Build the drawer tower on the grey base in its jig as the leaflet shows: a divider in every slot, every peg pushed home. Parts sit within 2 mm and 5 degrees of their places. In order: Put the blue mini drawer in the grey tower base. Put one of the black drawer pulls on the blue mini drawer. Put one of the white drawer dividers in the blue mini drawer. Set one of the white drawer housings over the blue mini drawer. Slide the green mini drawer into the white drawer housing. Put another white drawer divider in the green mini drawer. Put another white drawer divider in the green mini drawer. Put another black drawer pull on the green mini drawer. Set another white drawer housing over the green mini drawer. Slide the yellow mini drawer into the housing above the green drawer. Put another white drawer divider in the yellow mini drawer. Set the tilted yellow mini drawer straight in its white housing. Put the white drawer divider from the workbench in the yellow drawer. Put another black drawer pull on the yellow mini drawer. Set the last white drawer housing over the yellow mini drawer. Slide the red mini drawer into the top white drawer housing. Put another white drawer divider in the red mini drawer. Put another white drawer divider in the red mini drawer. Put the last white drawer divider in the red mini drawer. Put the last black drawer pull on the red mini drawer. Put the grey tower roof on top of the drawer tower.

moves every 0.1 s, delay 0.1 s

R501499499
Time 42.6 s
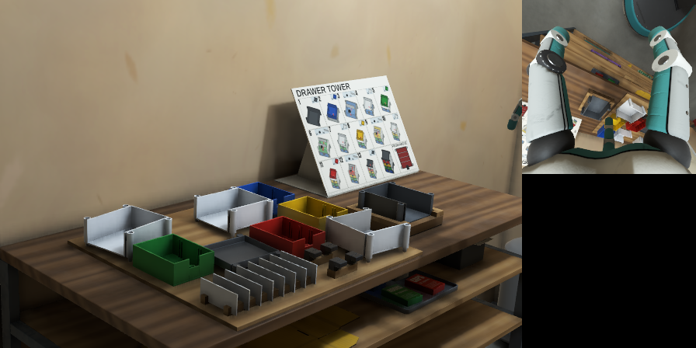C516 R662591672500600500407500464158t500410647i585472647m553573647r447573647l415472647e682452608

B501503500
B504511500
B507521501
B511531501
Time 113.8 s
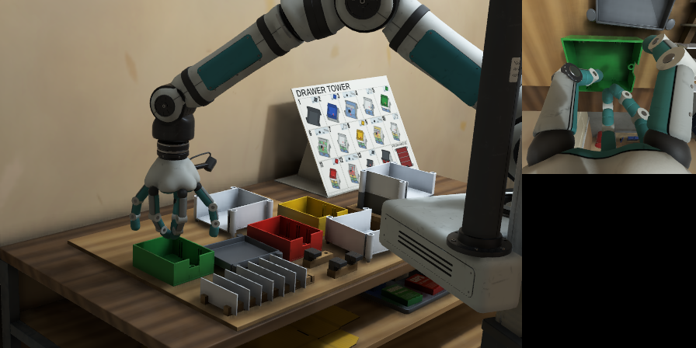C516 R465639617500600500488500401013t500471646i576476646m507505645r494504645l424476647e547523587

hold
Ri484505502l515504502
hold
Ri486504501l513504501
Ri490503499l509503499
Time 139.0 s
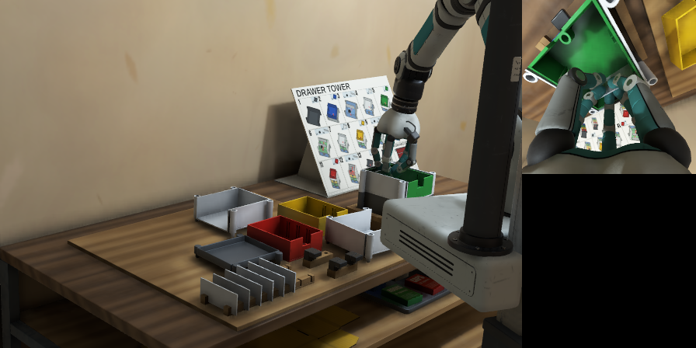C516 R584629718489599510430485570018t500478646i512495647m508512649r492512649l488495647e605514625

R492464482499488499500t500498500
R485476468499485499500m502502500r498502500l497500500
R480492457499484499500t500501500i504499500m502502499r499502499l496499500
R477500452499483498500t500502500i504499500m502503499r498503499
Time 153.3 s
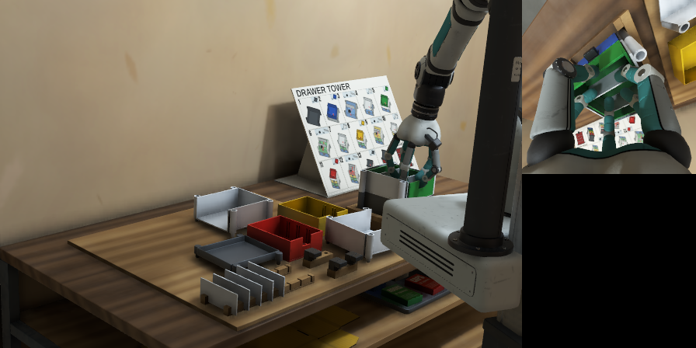C516 R594631707489599510429485569045t500464646i526491646m516523647r484522646l473491645e609508620

Rt500509496i486505493m491488493r508488494l513504494
Rt500508496i486505493m491487492r509488493l514505493
Ri488504495m492489494r508489494l511504495
R501496499t500504499i495502498m497496498r503496498l506502498
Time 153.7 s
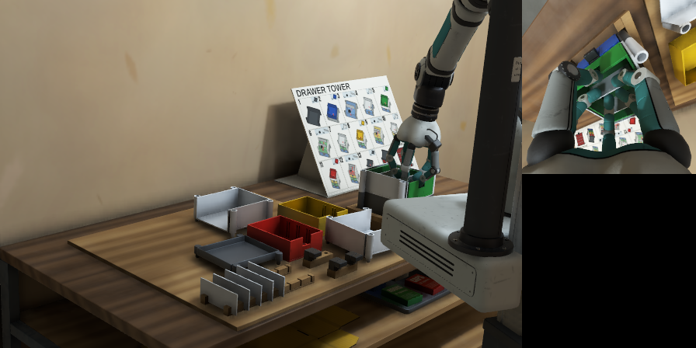C516 R594632707489599510429485569023t500473643i516495642m509513642r491513642l483494642e609508620

R501487499t500504500i494502498m495493498r504494498l505502499
R499477497t500493504i514496506m507509506r492510506l486496506
R496466492t500495504i518496507m511515507r489514507l483496507
R490464483499500499500i519496507m513516506r489515506l483496506
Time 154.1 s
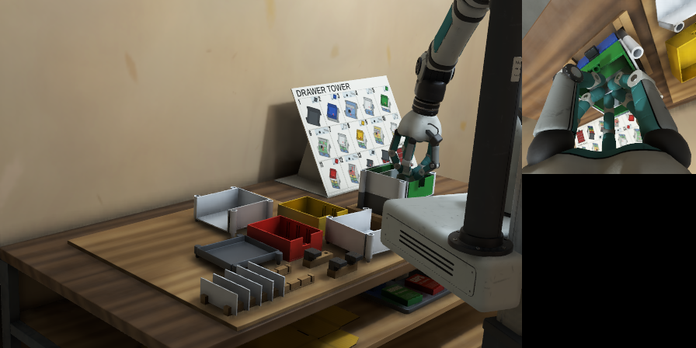C516 R594627707489599510430485569018t500476644i513494642m508511642r492512642l485494642e609506618

R481478471498500498500i506499502m505507502r496506502l495499502
R475493460498500498500i499500500m500500499r500500499l501500500
R473500456498500498500
R474502456
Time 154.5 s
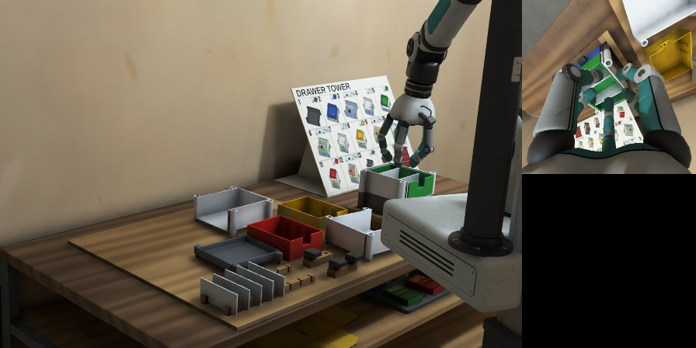C516 R586618695491599509429488570042t500472646i528491648m518524647r483524647l472491647e607498606

R475504456498500499500i499500499
R476506455498500498500
R477508454498500498500
R479510454497500499500
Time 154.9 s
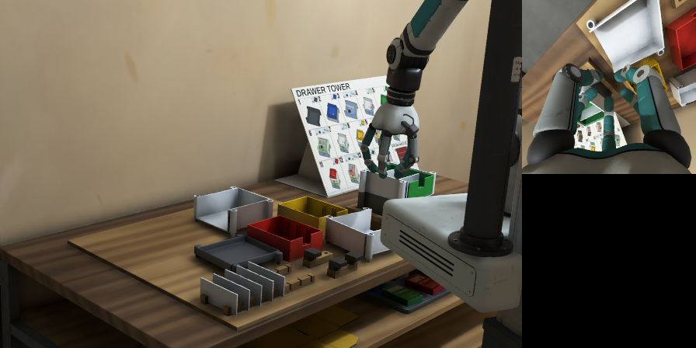C516 R575620675494600507429491570040t500472646i526491647m517523646r484523646l473491647e604493595

R481512454498500499500
R482513454498500499500
R482513454498500499500
R483514454498500499500
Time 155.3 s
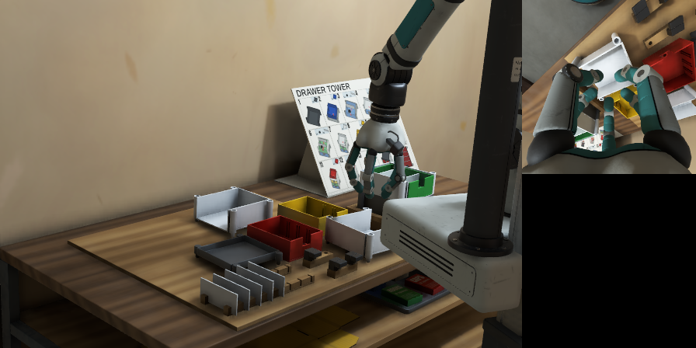C516 R565625654497600504429495570040t500472646i526491646m516523646r484523646l473491647e601491587

R483515455498500499500
R484517458498500499500
R489521469498500499500
R494523481
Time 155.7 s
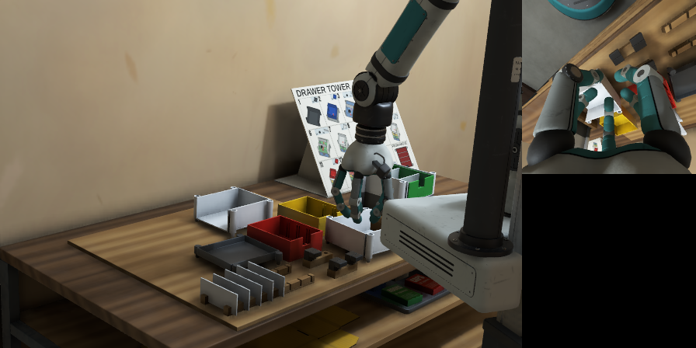C516 R557632634499600502429498570040t500472646i526491646m516523646r484523646l473491647e598490583

R498519491
R500512497
R501505499499500500500
hold
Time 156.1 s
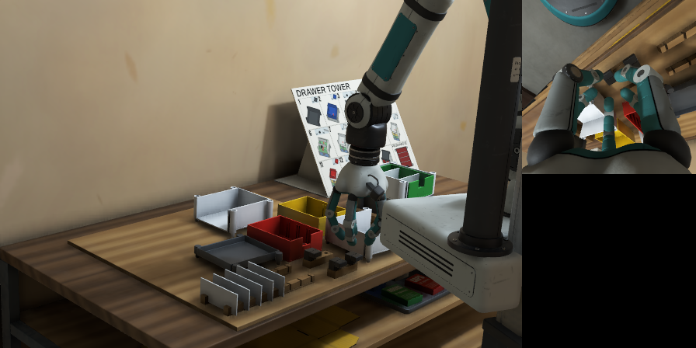C516 R555641629500600501429500570040t500472646i526491646m516523646r484523646l473491647e592493587

hold
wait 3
R501500500
hold
R501499500
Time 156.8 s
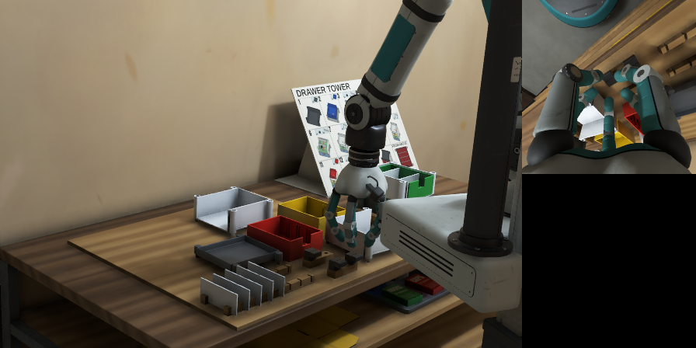C516 R555641629500600500429500570040t500472646i526491646m516523646r484523646l473491647e592493588

hold
Rt500495500i497501500m503504500r497505500l503501499
Rt500491500m504505500r496505500
hold
Rl502501500
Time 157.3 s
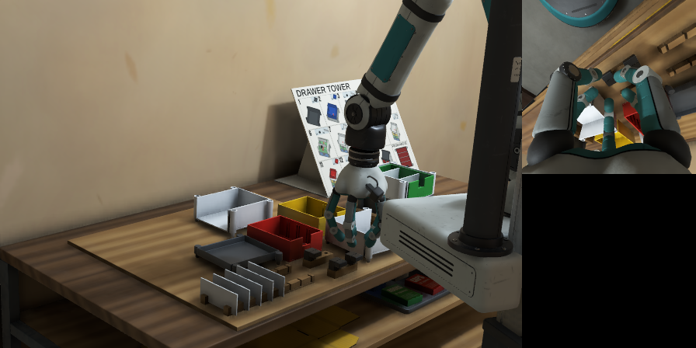C516 R555641629500600500429500570047t500468646i524492646m519525646r481526646l475492646e592493588

hold
hold
hold
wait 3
R501505500
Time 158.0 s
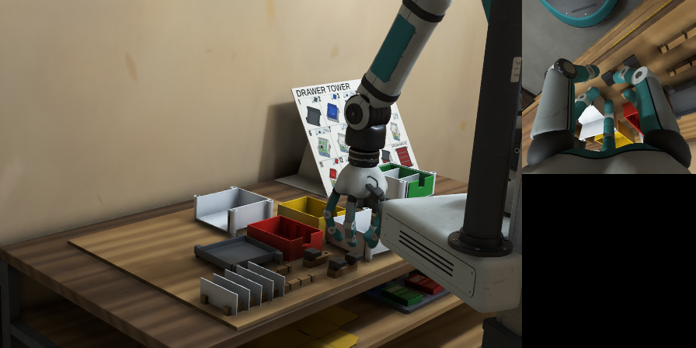C516 R555641629500600500429500570054t500463646i523492646m520528646r480528646l477493646e592493588

R501511500
R502516500500501500500
R501518500
R501515500
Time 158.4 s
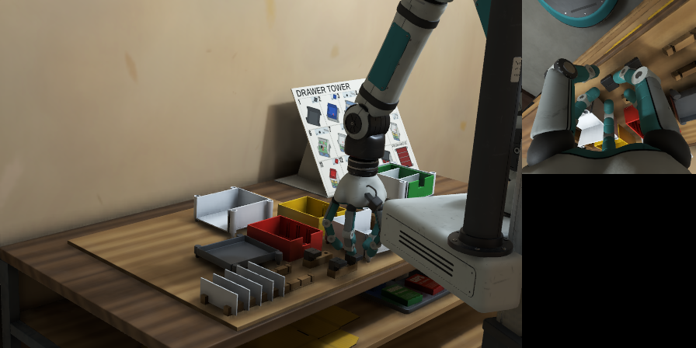C516 R556647629500600500430500571054t500463646i523492646m520528646r480528646l477493646e589495591

R501509499
R502504499
hold
hold
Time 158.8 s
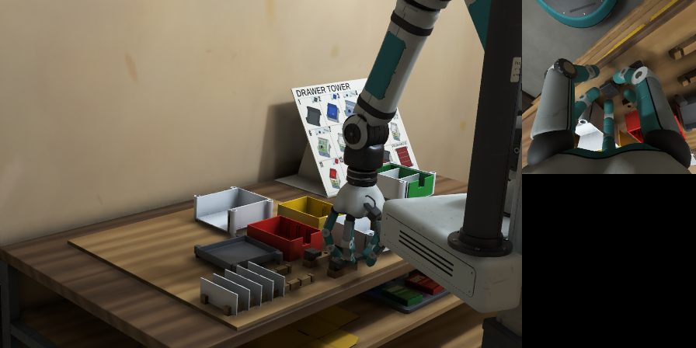C516 R556651629500600500430500571054t500463646i523492646m520528646r480528646l477493646e586497594

hold
hold
Ri493502500l507502500
hold
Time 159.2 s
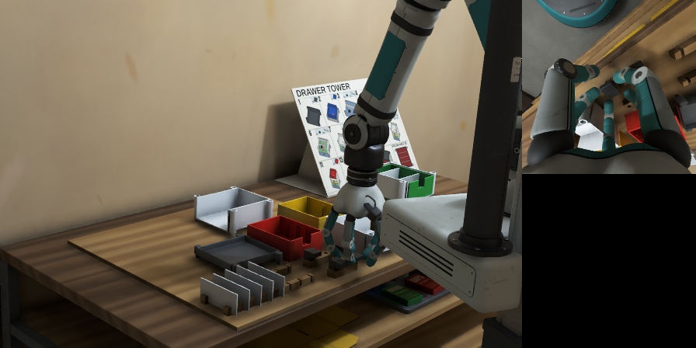C516 R556651629500600500430500571054t500463646i523492646m520528646r480528646l477493646e586497595

Ri493502500l507502500
Ri493503500l507502500
hold
Ri493503499l507502499
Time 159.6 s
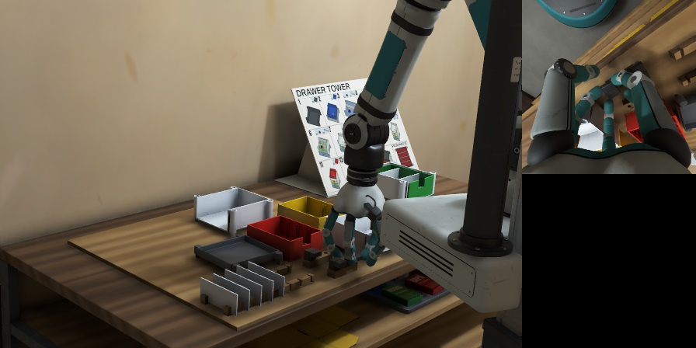C516 R556651629500600500430500571054t500463646i518494648m520528646r480528646l482494649e586497594

Ri493502499l507501499
Ri493501499l508501499
Ri492501499l508500499
Ri491500498l509501498
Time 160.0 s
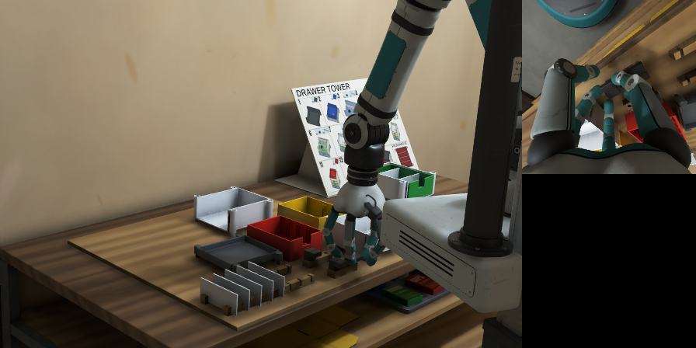C516 R556651629500600500430500571054t500463646i518495651m520528646r480528646l482494651e586497594

hold
hold
R501489500
R501477500
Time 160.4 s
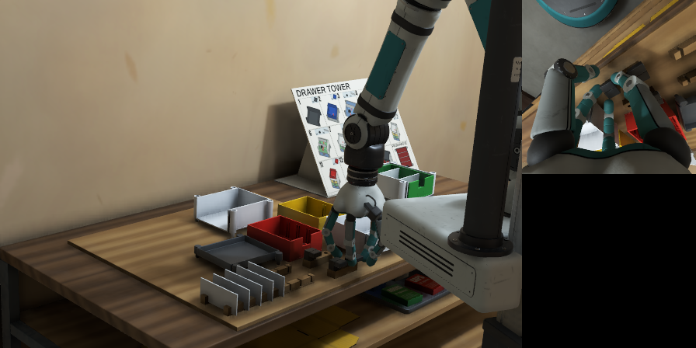C516 R556650629500600500430500571054t500463646i518494652m520528646r480528646l482494652e586497594

R501463499
R502452501
R506450510501500499500
R510456521502500498500
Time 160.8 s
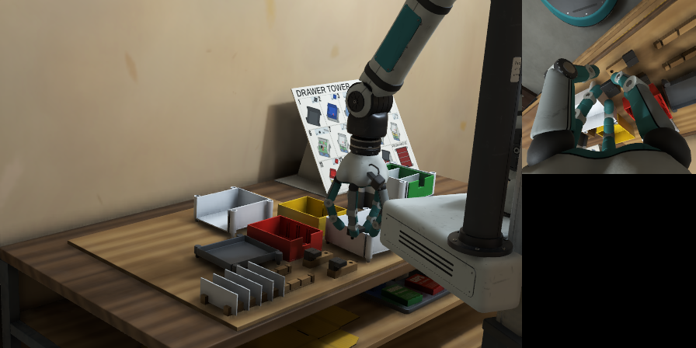C516 R556633630500600501430500571054t500463646i518494652m520528646r480528646l482494652e596491584

R514469535503500497500
R518481545503500496500
R521487549503500496500
R521488549503500497500
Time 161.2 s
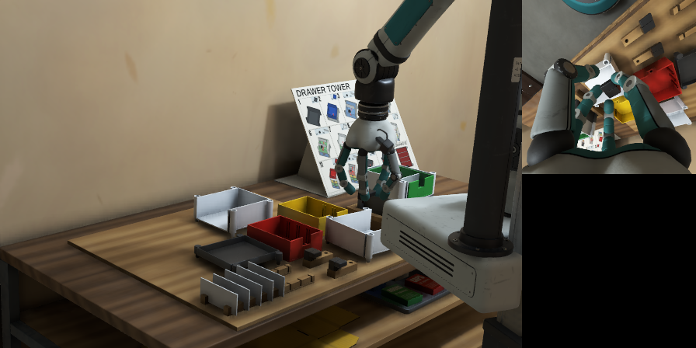C516 R562620647505600505429500571054t500463646i518494652m520528646r480528646l482494652e602489580

R523489548504499497500
R525490548504499496500
R527491547504500496500
R529493545504500497500
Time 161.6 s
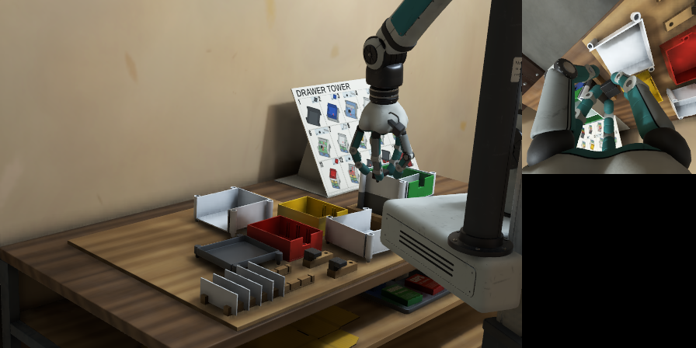C516 R572615669509599509429500570054t500463646i518494652m520528646r480528646l482494652e602491588

R533495543504500497500
R536497541504500497500
R539499538504500497500
R539501535503500496500
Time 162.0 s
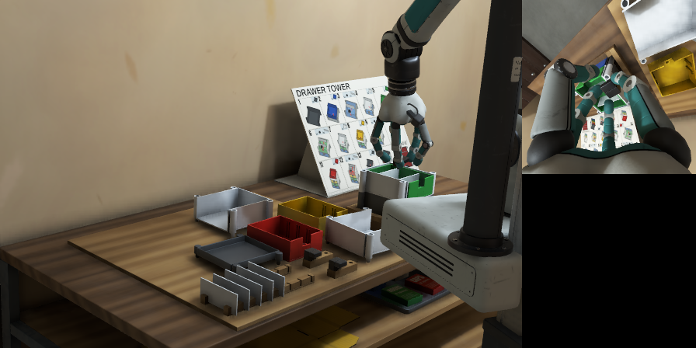C516 R587614688513598514429499570054t500463646i518494652m520528646r480528646l482494652e603494597

R533509529503499497500
R524518521
R514519511501500499500
R505515503
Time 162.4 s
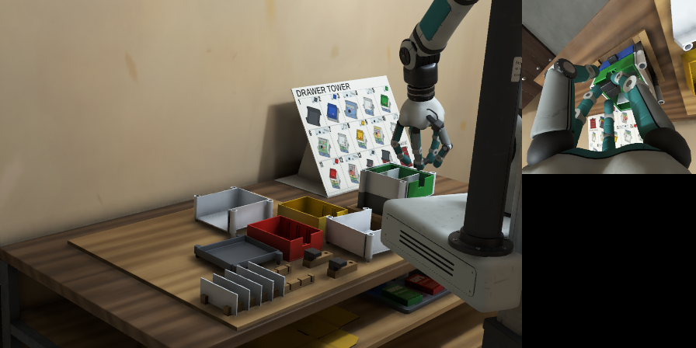C516 R600619699516597517428500570054t500463646i518494652m520528646r480528646l482494652e606499606

R501507500
hold
R501499499501500500500
hold
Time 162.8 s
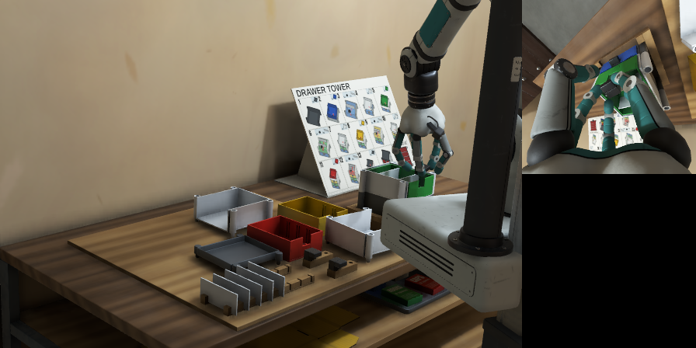C516 R600622700517597517429500570054t500463646i518494652m520528646r480528646l482494652e606500609

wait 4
R500500499
hold
hold
R501499499
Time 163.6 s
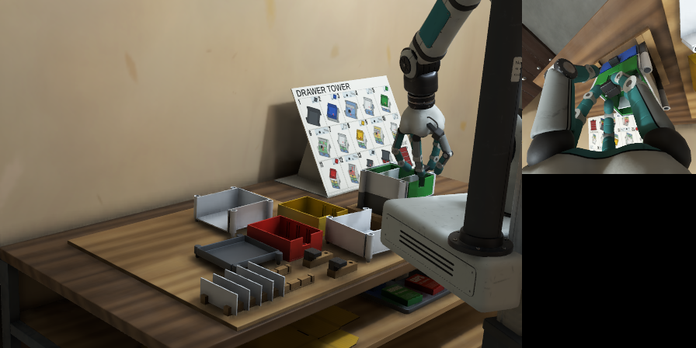C516 R600622700517597517428500570054t500463646i518494652m520528646r480528646l482494652e606500609

hold
R501500499500501499500
R501503499499502497500
R500505500498503496500
R501504500499502497500
R501505499
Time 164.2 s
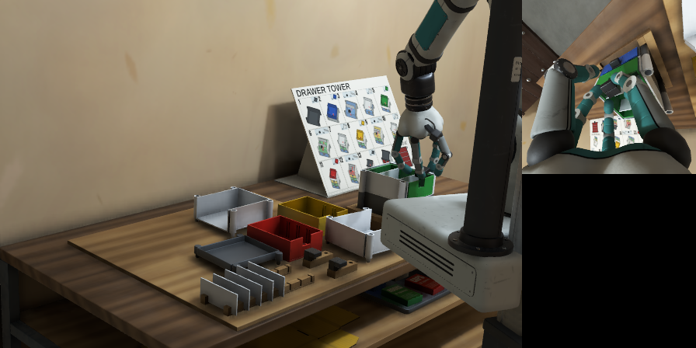C516 R600624700521597516431503572054t500463646i518494652m520528646r480528646l482494652e604501611

R501504498
R500502498
R499500498499500501500
R501501500494500506500
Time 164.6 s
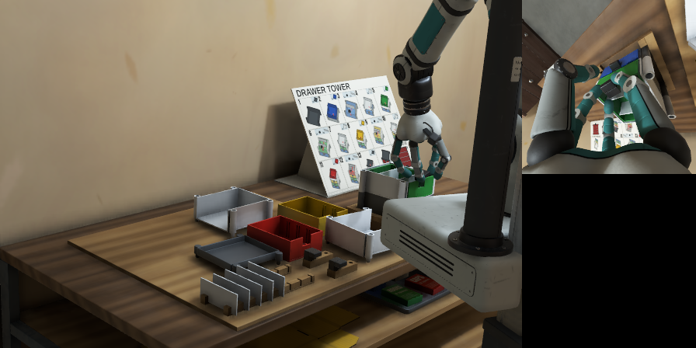C516 R600626700522596515431504572054t500463646i518494652m520528646r480528646l482494652e604502612

R504502502490500510500
R506502504489500511500
R505501504491500510500
R502500501495500506500
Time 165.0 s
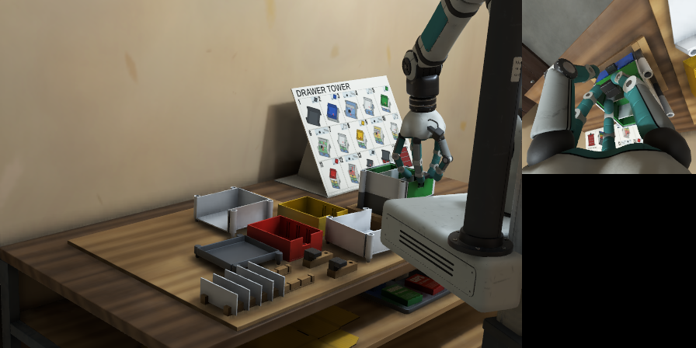C516 R601627700510599503430505572054t500463646i518494652m520528646r480528646l482494652e607505616

R501499499
hold
hold
hold
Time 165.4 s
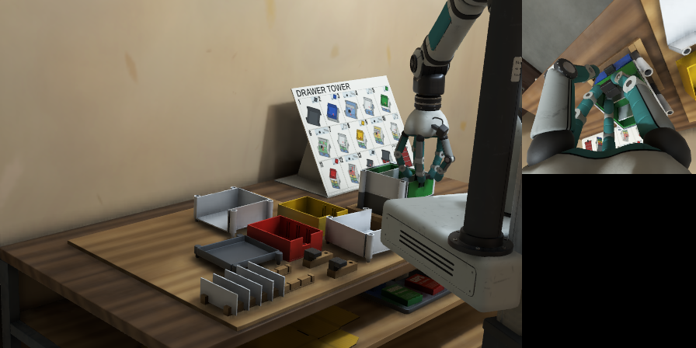C516 R601627701505600498430505571054t500463646i518494652m520528646r480528646l482494652e608506618

hold
R501501499500501499500
R501502499500502499500
R501503499
R501503499
R500504500
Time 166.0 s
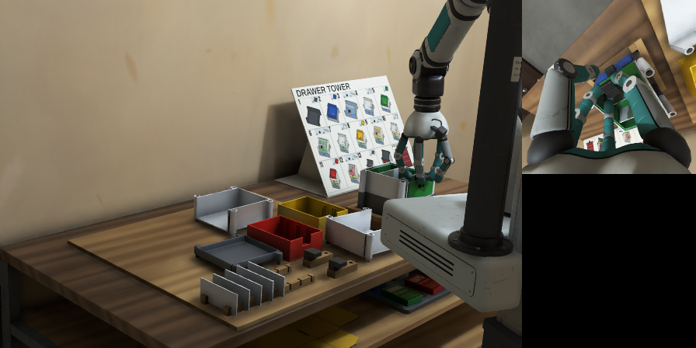C516 R601628700506600498432506573054t500463646i518494652m520528646r480528646l482494652e608507619

R500504500
R499502500
R499501499
R500502499
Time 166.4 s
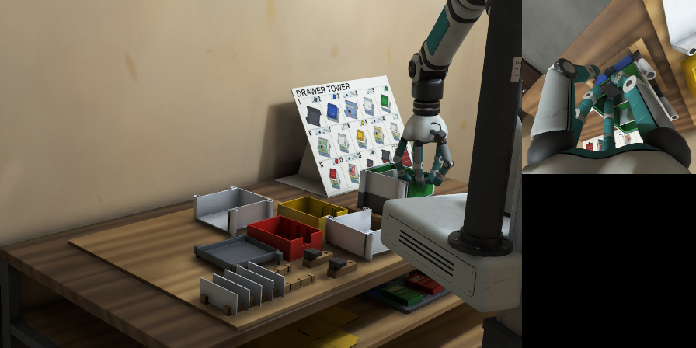C516 R601630701506600498431506573054t500463646i518494652m520528646r480528646l482495652e608508619

R500502499
hold
hold
Ri500499499m499499500r501499500l501500499
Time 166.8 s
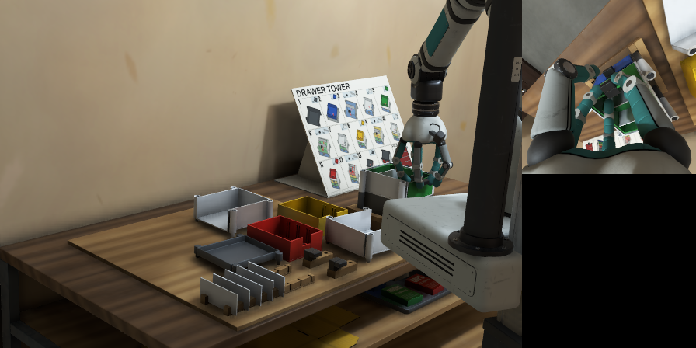C516 R601630701506600498431505573054t500463646i518494652m520528646r480528646l482494652e608508620

Ri508497501l492497501
Ri515495503l486495503
Ri512497502l490497501
Ri509498500m499499500l492498500
Ri509498500l492498500
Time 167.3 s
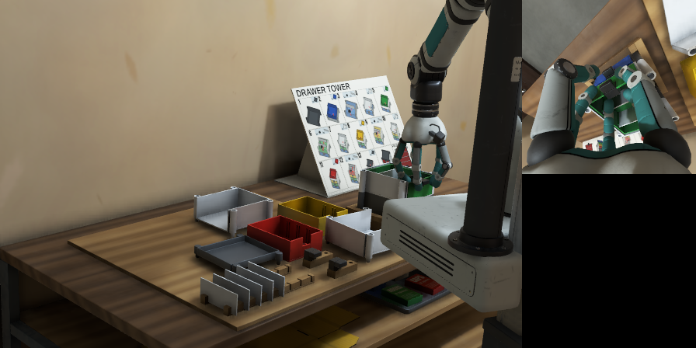C516 R601631701506600498431506573052t500463646i529490654m519527646r480527646l471491654e607508620

Ri507498499l493498499
Ri507498499l493498499
Ri507498498l493498498
Ri507498498l493498498
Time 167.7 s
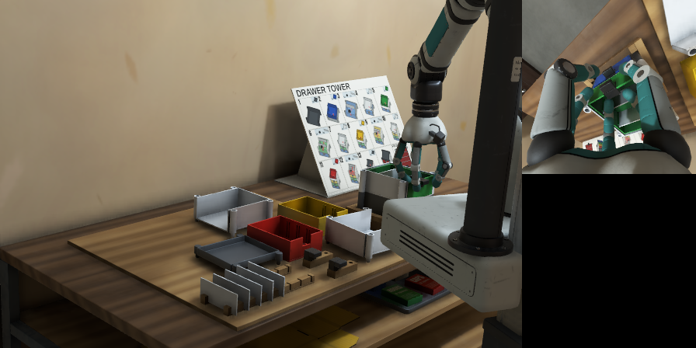C516 R601631701506600498431506573051t500463646i537488653m519526646r480527646l464489653e607508620

Ri508497498m500501500l492497498
Ri510496499l490497499
Ri511496499l489496499
R501498499i513496499l487496499
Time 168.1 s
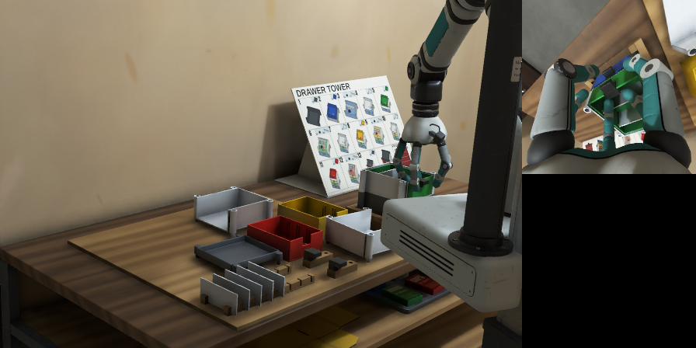C516 R601631701506600498431506573052t500463646i547485650m519526646r480527646l455486650e607508620

R501490499i513496498l487496498
R500480499500498500500i512496498l487496498
R495471496501489500500i512496497l487496497
R488468490501479501500l490497498
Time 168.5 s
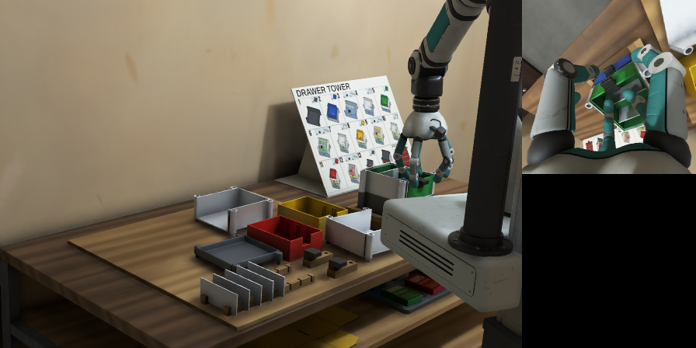C516 R601626701506600498431506572052t500463646i562480649m519527646r480527646l440481649e608506618

R477478483500473501500
R469492477499471501500
R465500475499470501500
R465502474500470502500
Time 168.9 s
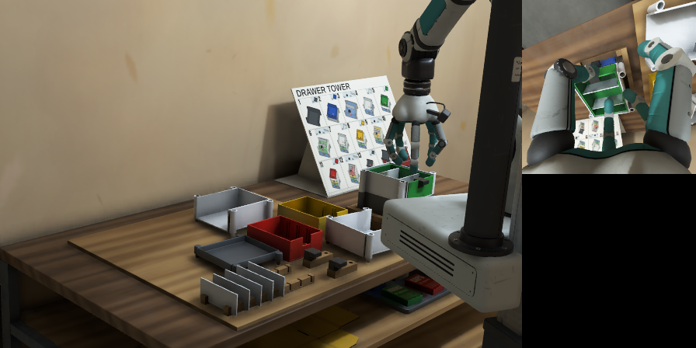C516 R591617694505600501409504540052t500463646i570477647m519527646r480527646l430478647e605500609

R467503472500471502500
R469505471499471502500
R472508470499470501500
R475511468499470501500
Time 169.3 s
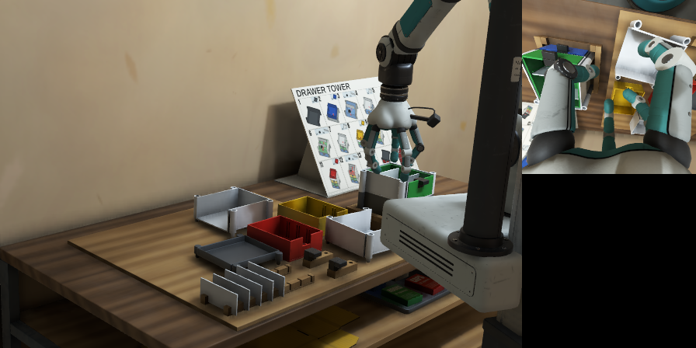C516 R576619682502600502400502495052t500463646i570477647m519527646r480527646l430478647e601497602

R478514467498470502500
R482516467498472501500
R486516471499477501500
R489515476499483501500
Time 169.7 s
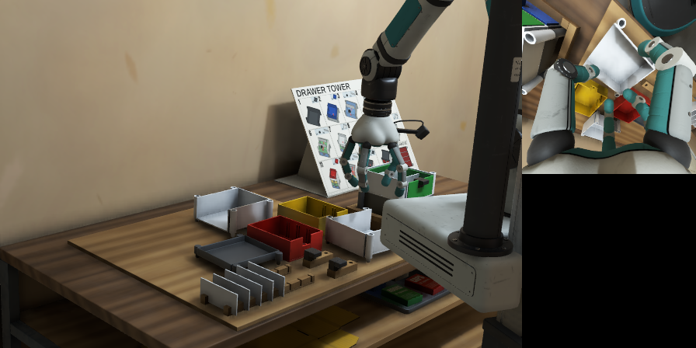C516 R565626667501600501413501451052t500463646i570477647m519527646r480527646l430478647e598496598

R493513484
R497511492500498501500
R500506497
hold
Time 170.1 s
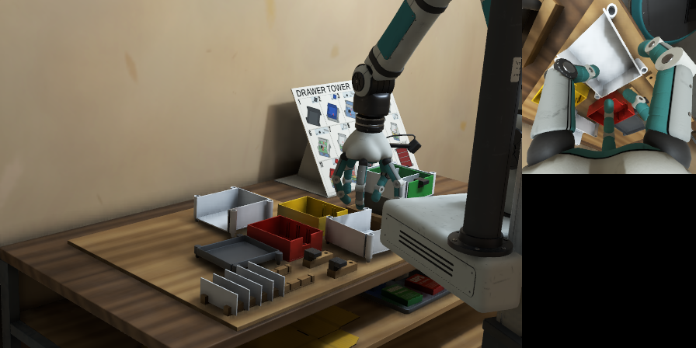C516 R561632660500600500422500438052t500463646i570477647m519527646r480527646l430478647e595496598

hold
hold
hold
R501507499
R501515499
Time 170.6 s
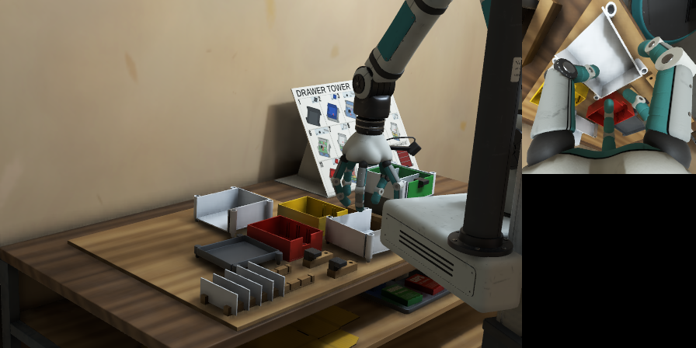C516 R561632660499600500421500438052t500463646i570477647m519527646r480527646l430478647e595496598

R501521500
R502523500500500500500
R502519499
R501512499
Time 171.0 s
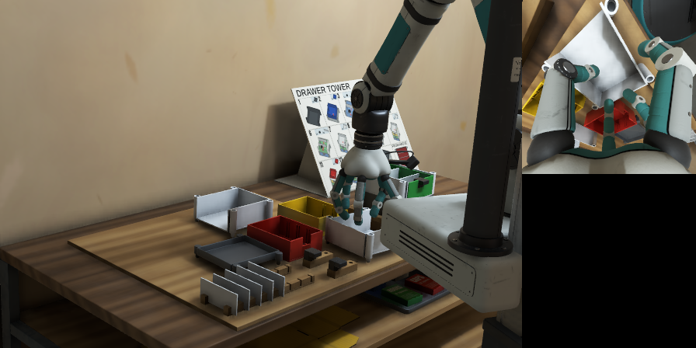C516 R561641660500600500421500438052t500463646i570477647m519527646r480527646l430478647e592500603

R501505499
hold
Rm501500501
hold
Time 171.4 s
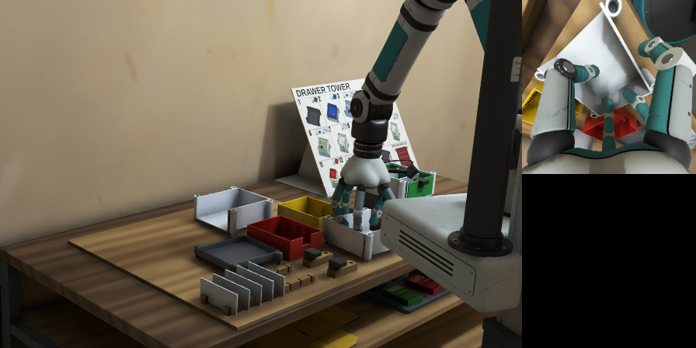C516 R561645660500600500421500438052t500463646i570477647m519526647r481527646l430478647e591501605

Ri489504500l511503500
Ri482506501l518505501
Ri483506500l518505500
Ri483505499m500500499l517505499
Ri482504499l518504499
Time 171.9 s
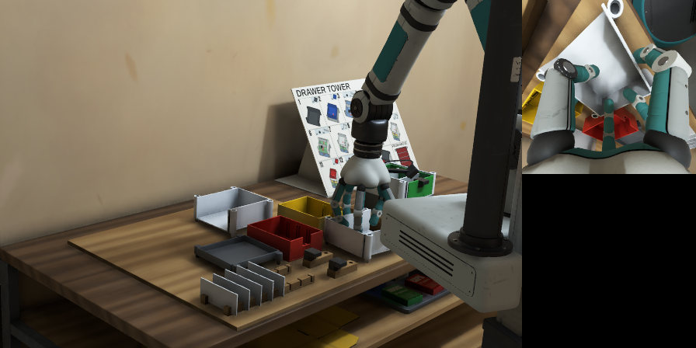C516 R561645660500600500421500438052t500463646i561482647m520526647r481527646l439481647e591501605

Ri482503499
R501499500i483502499
Rl517502499
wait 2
R501490500
R501478500
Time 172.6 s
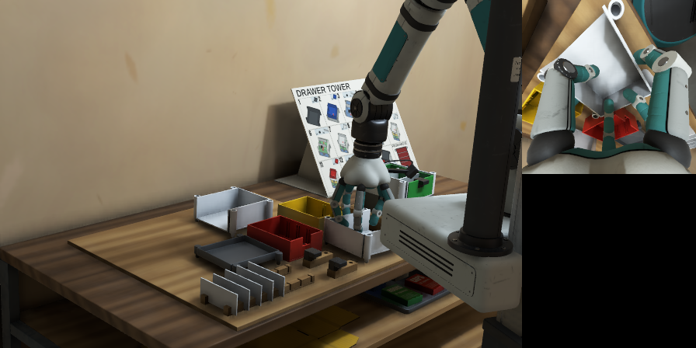C516 R561645660500600500421500438052t500463646i560483647m519526646r481527646l440483647e591501605

R501464499
R502453500500502500500
R504450504500511500500
R507454511500521500500
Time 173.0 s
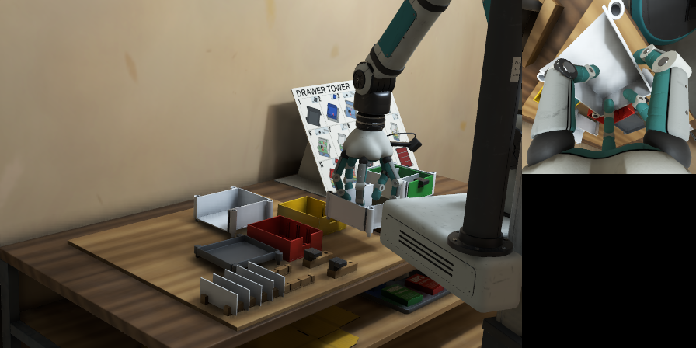C516 R562628660500600501419500441052t500463646i560483647m519526646r481527646l440483647e596495596

R512463522499527500500
R517472531499530500500
R520479537500530500500
R521483540500530500500
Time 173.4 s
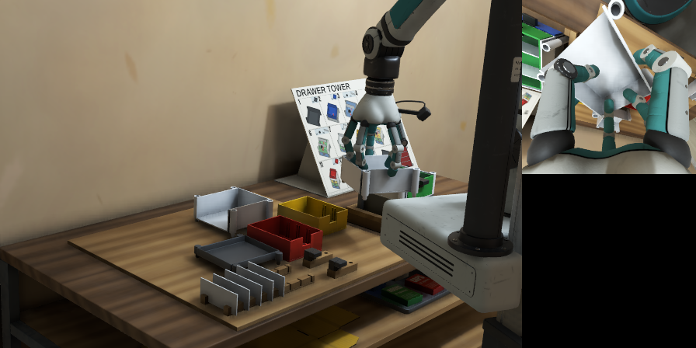C516 R567613671499600500402499480052t500463646i560483647m519526646r481527646l440483647e601493593

R520487541500530499500
R519491542500530499500
R518494542501530500500
R518496543501530500500
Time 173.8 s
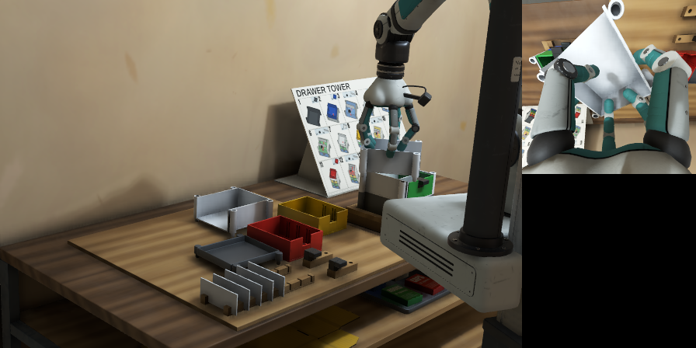C516 R575608690500600499404500526052t500463646i560483647m519526646r481527646l440483647e602497603

R518498543500530500500
R517500542500528500500
R514504536501520500500
R512508529501512500500
